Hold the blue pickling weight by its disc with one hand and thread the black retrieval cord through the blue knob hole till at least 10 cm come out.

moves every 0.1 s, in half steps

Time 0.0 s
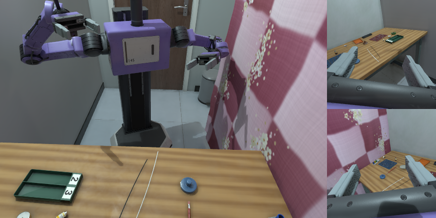C539 R438557414571507430430498428094e342608480 L541605453435507424430535563094e588622575

R500500500500500500497
R502508491504504501500
R507520478509508502491
R515540458517514504500
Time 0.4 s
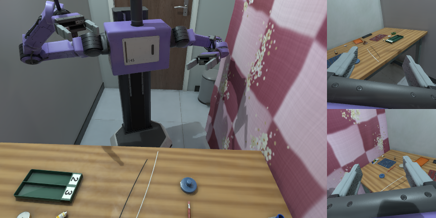C539 R439559412570509429429500430085e342608480 L541605453435507424430535563094e588622575

R520556438526522506495
R526572428532526507500
R528580426535530508494
R531586431537530508500
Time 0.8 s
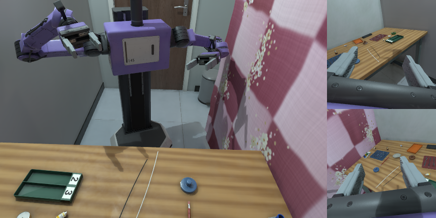C539 R443570401559524423420508441074e344601473 L541605453435507424430535563094e588622575

R531590439537530510494
R533594447537532510500
R533600455537532510495
R533602464537532508500
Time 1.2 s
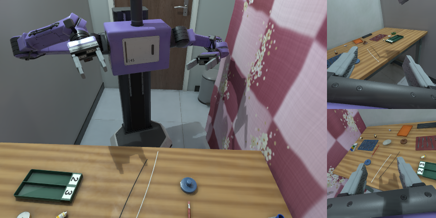C539 R448585393545543421411514457063e349593463 L541605453435507424430535563094e588622575

R533604474535530508494
R531604484535530508500
R529606493535530510495
R529606501537530510500
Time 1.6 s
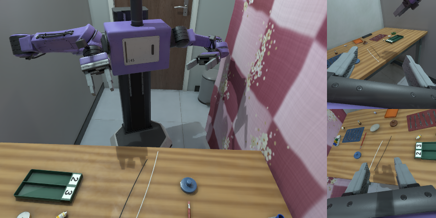C539 R453602390530560425404517476052e356587453 L541605453435507424430535563094e588622575

R527606510537530510494
R526604516537530508500e560482447
R524602525537530508494e562490449
R522598532535530508500e561492453
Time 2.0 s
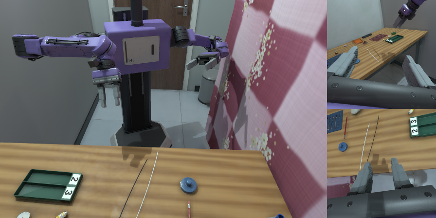C539 R457618392515575436401515495040e365584445 L541605453435507424430535563094e588622575

R522596540535530510495
R519592547537530510500
R519588553537530510494
R518582558537530508500
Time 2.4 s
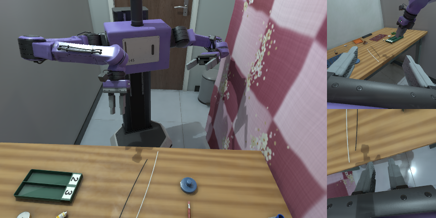C539 R460633399501587450401509514029e375583438 L541605453435507424430535563094e588622575

R518578561537530508497
R516570558533526509500
R514558552529522508500
R511540537520516506500
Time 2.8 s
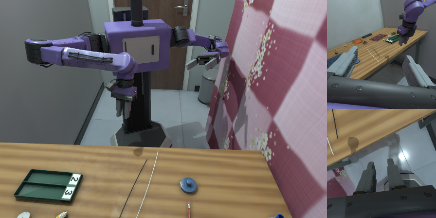C539 R463644408491594467404501529026e383584433 L541605453435507424430535563094e588622575

R505522521
R502510510506504501500
hold
hold
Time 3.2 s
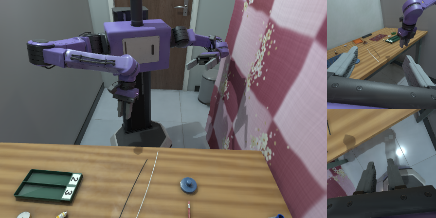C539 R463646410490595471405500532026e385585432 L541605453435507424430535563094e588622575

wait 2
L500496498
L500490492499498504500
L500480482500498508500e515476486
L501470469499496515500e524462478
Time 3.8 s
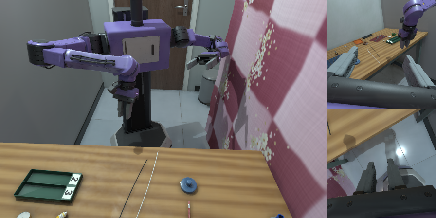C539 R463646410490595471405500532026e385585432 L541604452435506424429534562094e589621574

L502462456500492518500e530448468
L503456444501488522500e534438459
L504452429504484526500e536426442
L504454413509480529500
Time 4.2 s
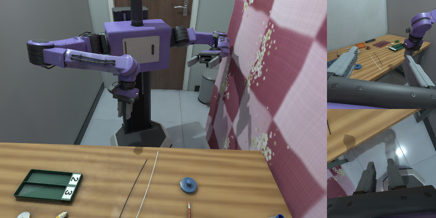C539 R463646410490595471405500532026e385585432 L542597444439499421423525559094e594611568

L503458399513476530500
L500472385519470530500
L494490378525464529500
L485514374533460525500e510410375
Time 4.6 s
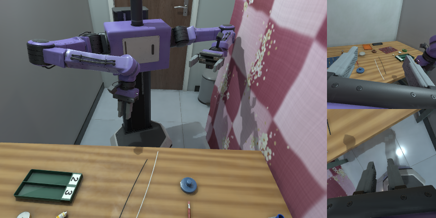C539 R463646410490595471405500532026e385585432 L542592427451498413413507549094e599596553

L473538377542458521500e494410360
L461564386549458515500e480416353
L447592404558458509500e467424350
L434612427564460501500e452436349
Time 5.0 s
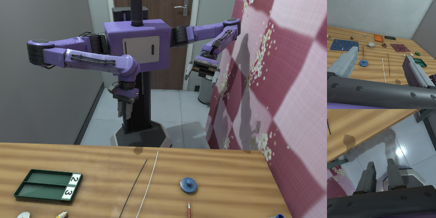C539 R463646410490595471405500532026e385585432 L537599408470516406405488528094e597583531

L422630455569462496500e441446354
L414640485572466491500e433456362
L411644513573472489500e427466373
L414638535573476487500e424476384
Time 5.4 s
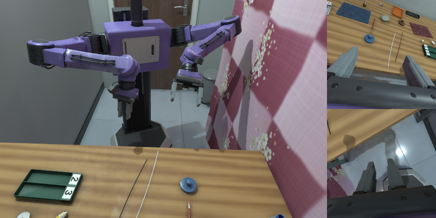C539 R463646410490595471405500532026e385585432 L524620403489551415401485504094e588575509

L418626554569480486500e423484399
L427610564562484485500e429492414
L435590566555486487500e434496429
L447570562544490488500e446498445
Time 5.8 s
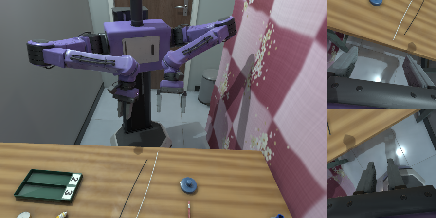C539 R463646410490595471405500532026e385585432 L512639411502578437401493490094e576573494

L460550550535494490500
L473532535523496495500
L486516520
hold
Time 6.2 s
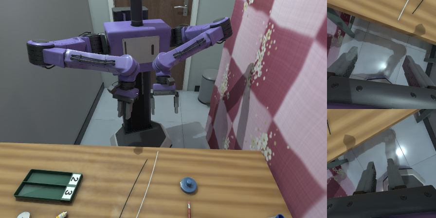C539 R463646410490595471405500532026e385585432 L507645418507586450401500486094e571573489

L499502504502500500500
L500500502
hold
hold
B503500500
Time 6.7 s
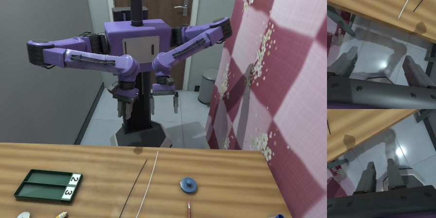C539 R463646410490595471405500532026e385585432 L507646418507587451401500486094e571573489

B512500500
B526500500
B539500500
B550500501
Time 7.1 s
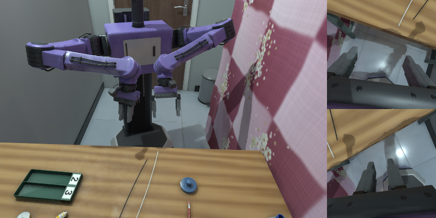C539 R466645402490595470405500532026e389585423 L510645410507586450401500486094e574573480

B558500501
B563500501
B565500500
B564500501
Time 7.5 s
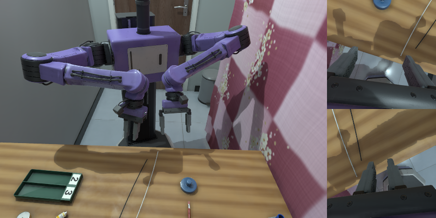C539 R475646377490595471405500531026e398585399 L519646386507587451401500486094e583573456

B559500501
B550500501
B539500500
B527500500
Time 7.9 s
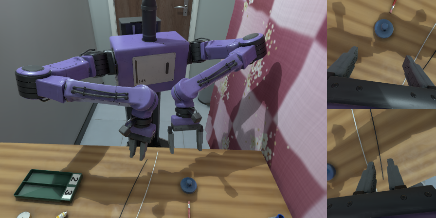C539 R483646357490595471405499531026e405585379 L527646365507587451401500485094e590573436

B513500500
hold
hold
hold
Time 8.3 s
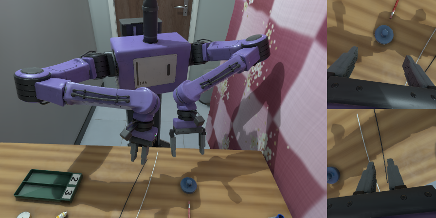C539 R484646354490595471405500531026e406585376 L528646363507587451401500485094e591573433

hold
hold
hold
hold
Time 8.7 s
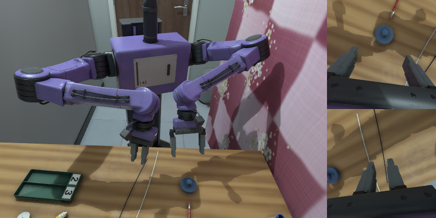C539 R484646354490595471405500531026e406585376 L528646362507587451401500485094e591573433

R498512499506500499500 L501508485498500500500
R496530493515500494500 L504520464496500499493
R495550487525500492500 L506536439493500497500
R492566485532502488500 L506546421489500498496
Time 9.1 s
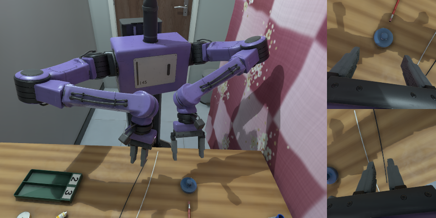C539 R484649353492597477405500531026e405587376 L528648358507586449401500485087e590575431

R490574484536502487500 L507552414489500498500
R490576484536502487500 L507554416489500498500
R493568487528502489500 L507554433491502498500
R496558491519500492500 L506552454
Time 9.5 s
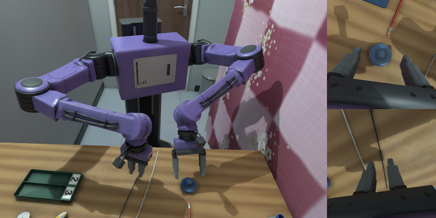C539 R482661351498600496405499532026e403595375 L529656345508583445401500485083e586582425

R497546497 L504548472
R500536498 L501542487496500501500
R500528500502500500500 L501534494
R500520500 L501526496
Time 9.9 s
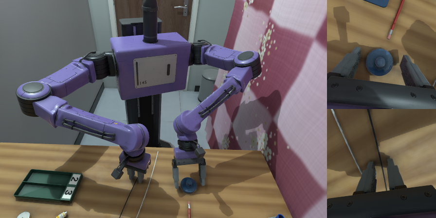C539 R482668350500600500405500532026e403598375 L530663342508582443401500486083e584586423

L501518498
R500506500
hold
hold
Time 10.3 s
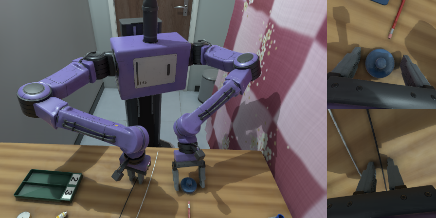C539 R482669350500600500405500532026e403599375 L530666341508582443401500486083e584588423

R500504500
R500506500
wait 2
R500504500500500500492 L500500500500500500491
R500502500500500500474 L500500500500500500460
L500500500500500500460
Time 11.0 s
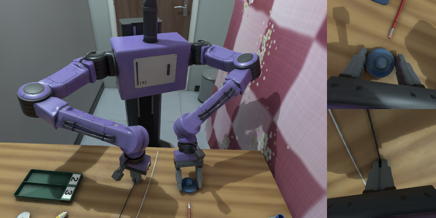C539 R482669350500600500405500532002e403599375 L530666342508582443401500486059e584588423

L500500500500500500490
L500500500500500500490
R500500500 L500498500500502500490
R498484499494494501500 L498490499500508500500
R497464497486488503500 L498478499500518500500
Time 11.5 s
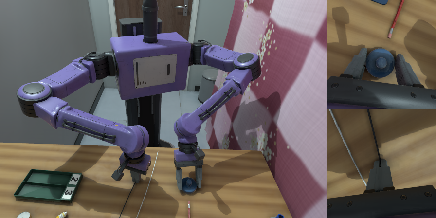C539 R482668350500600499405500531002e403599375 L530665342507582443401500488059e584588423

R496438493479478507500 L496468501500530500500
R496426493475470508500 L497462503500540500500
R494436493478462509500 L495466505500546500500
R494456493481456508500 L496474507500548500500
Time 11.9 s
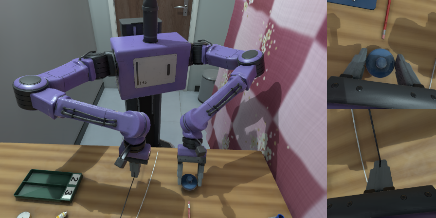C539 R481658349497599486401499515002e402593376 L529660342495582443400500509059e589586426

R492474494488454509500 L496480507500550500500
R492484492490452509500 L496486507500550500500
R492488494492452508500 L496488509500550500500
R492492494492450508500 L496490511500550500500
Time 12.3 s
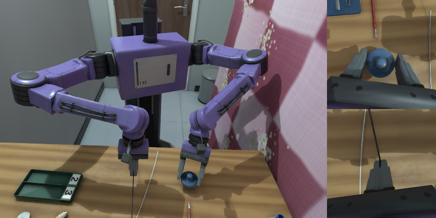C539 R480655348497598479401495489002e401590377 L528658343480582447407501536059e594586430

R492494494492450508500 L498492511502550500500
R492496494492450508500 L497494513502550500500
R494496493492452508500 L499494513502550500500
R495496495492452508500 L497494513500550500500
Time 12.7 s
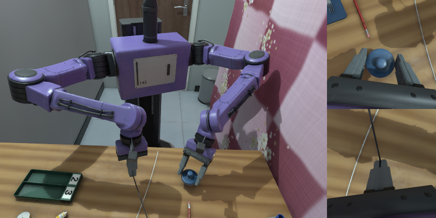C539 R479654347499597475408489462002e399588379 L528657345467583455420501559059e597588432

R493498496494452508500 L499494513500550500500
R493496496494450508500 L499496515500550500500
R493498496494450508500e480504511 L499494515500550500500
R495498495494450508500 L499496515500550500500
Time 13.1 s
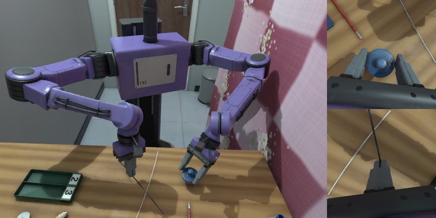C539 R478654346502596471422484439002e396588380 L528656347456583465439501579059e599592433

R495500495494450508500 L499494515500550500500
R495498495494450508500 L500496516502550500500
R495500495494450508500 L502496516502550500500
R493498496494452508500 L502496516500550500500
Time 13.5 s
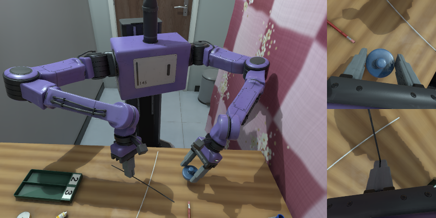C539 R477654345507595469442478421002e393588382 L528656350449583479462500593059e599595433

R493500496494452508500 L502496516500550502500
R493500496494452508500 L502494516500552500500
R495498495494450508500 L502494516502552500500
R495498497494450508500 L502496516502550500500
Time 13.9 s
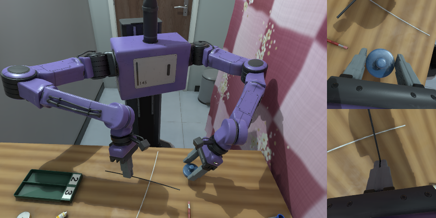C539 R476654344511594468466473410002e391588384 L528655352445583494489500599059e596597430

R495498497494450508500 L503496514500542500500
R495500497494450508500 L503498512500534500500
R497502497492452508500 L502498508500522500500
R500502498492452508500
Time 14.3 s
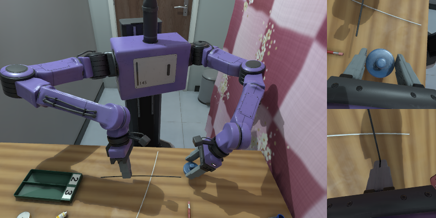C539 R476654344516593468493469405002e388588386 L529655354445583504507499600059e593597427

R506506501493458506500
R513508501495466505500
R513508501497478503500
hold
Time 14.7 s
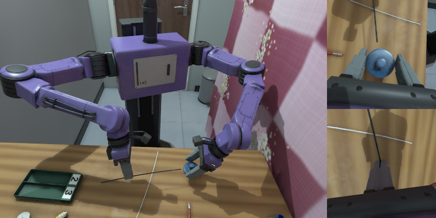C539 R477655344519593469511466407002e388589386 L529655354445583505508499600059e593597427

hold
hold
R500498502
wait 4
R500498500
hold
hold
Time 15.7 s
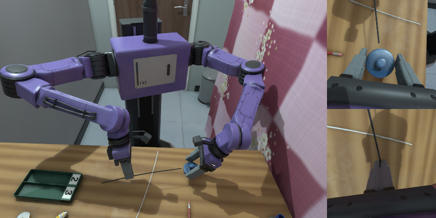C539 R477655344519593468512466407002e388589386 L529655354445583505508499600059e593597427

R506500501
R513500503
R519500504
R526498506
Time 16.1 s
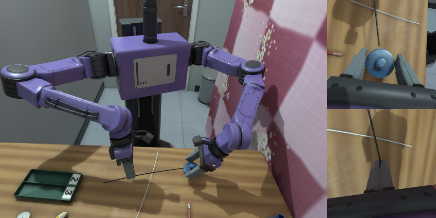C539 R479655344519593468512466407002e389588385 L529655354445583505508499600059e593597427

R528498506
R530500507
R528500506
R528500506
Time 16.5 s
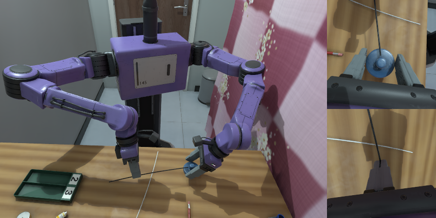C539 R484655345519593468512466407002e393587382 L529655354445583505508499600059e593597427

R532502505e525500484 L500502500
R537506508e532504480 L500508500
R545510510 L500514500
R552514511 L500518500
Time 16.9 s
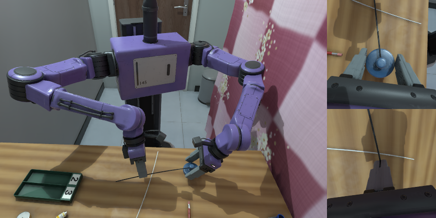C539 R490656346519593469512466407002e398587379 L529656354445583505508499600059e593597427

R558516511 L500518500500500502500
R560516511 L500518500
R560516513 L500518500
R560516513 L500518502499500502500
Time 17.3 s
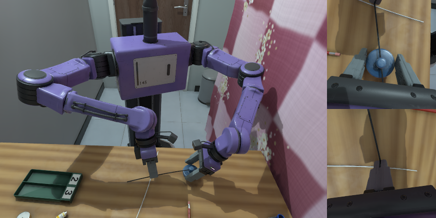C539 R499659348519593469512466407002e407587375 L529659354444583505508499600059e592599427

R558516513 L500520502
R558516513 L500518502
R560514511 L500520500
R560516513 L500520500
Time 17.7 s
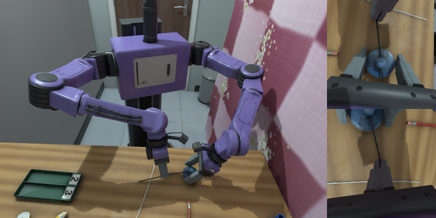C539 R509661349519593469512466407002e416587372 L529662354444582505508500600059e593601427

R560516511 L500520500
R558516511 L500518500500500502500
R547512509 L500514500
R535510508 L500510500
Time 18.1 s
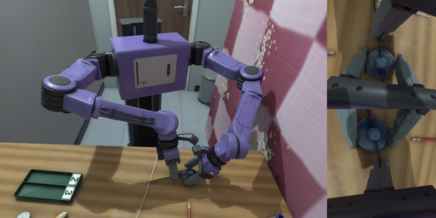C539 R517664351519593469512466407002e426588370 L529665354443582505508500600059e592603427

R522504505 L500506500
hold
hold
hold
hold
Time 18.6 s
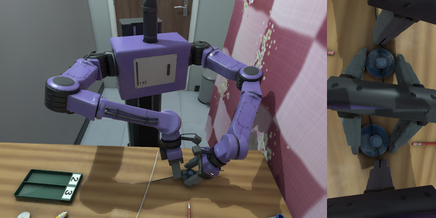C539 R519664352519593468512466407002e429589370 L529666354443582505508500600059e592603427

R500500500500500500514 L500500500500500500519
hold
hold
hold
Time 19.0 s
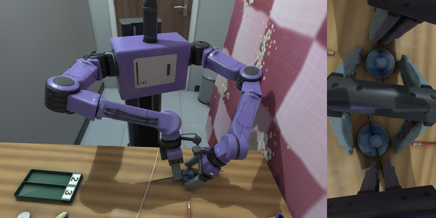C539 R519664351519593468512466407016e429589370 L529666354443582505508500600078e592603427

R495490503500500500503 L502488501
R483470508 L509468502
R473450515500500500507 L517444504499500496500
R461432519 L526428506498500492500
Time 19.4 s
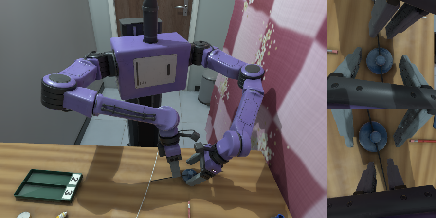C539 R517659353519593468512466407026e426587371 L530661354444582505508500600078e593601427

R454424521500500500512 L537418508498500484504
R445416521 L549414509498500476500
R441414522500500500512 L558412509499500469505
R438412523e431468528 L564410510498500466500
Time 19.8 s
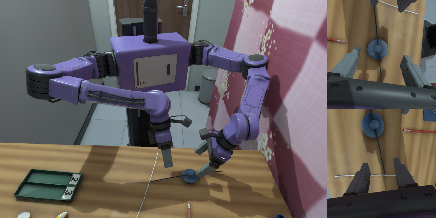C539 R509646356520593468512465407050e417581374 L538647355454589503508500600084e595591430

R447426519e442480524 L556424510499500469500
R466452512e465486516 L536448506
R483478506e485494508
hold
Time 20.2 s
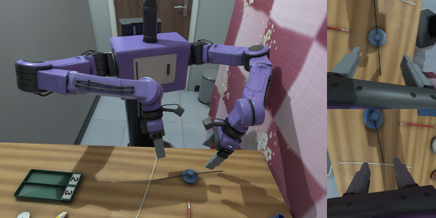C539 R503639358520593468512466407050e409578377 L544639356464593503508500600084e595583432

R500498500
hold
hold
hold
